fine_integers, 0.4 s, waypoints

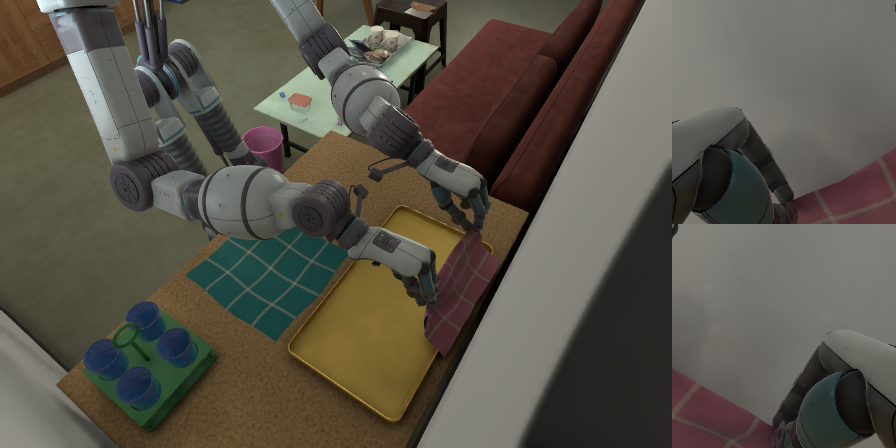R 848 -351 119, 50 -7 -86, 86 -11 51, 0, tips 18 50 154, 25 66 155, 9 56 78. L 875 -148 122, 50 -7 -86, -86 11 -51, 0, tips 22 -48 151, 25 -67 152, 9 -56 79. Base. Camera 899 -771 811, -31 56 -77, 89 46 -2
84773,-35103,11904,20257,17876,4809,0,1819,4993,15382,2506,6566,15528,866,5627,7828,87503,-14755,12184,-18084,20555,-5596,0,2219,-4780,15087,2512,-6700,15235,857,-5559,7896,0,0,0

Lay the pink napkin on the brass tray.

80249,-34512,7268,20269,17883,4803,9,2318,6732,14825,2781,4881,14889,869,5630,7820,83021,-14137,7563,-18090,20556,-5569,0,2317,-5465,14869,2599,-6167,15037,855,-5562,7887,0,0,0
